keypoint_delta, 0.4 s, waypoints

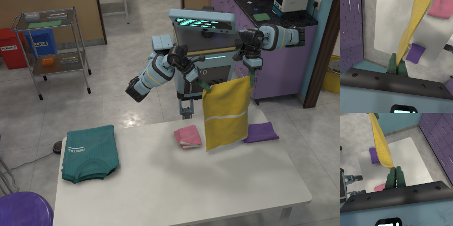R 127 896 1208, 65 75 -13, -2 -15 -99, 4. L 336 902 1245, 3 97 -26, -16 26 95, 3. Base. Camera 2172, -3 65 76, 100 5 0

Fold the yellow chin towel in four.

R501503503500500497500502506 L501497503503500497501502505 B500500500
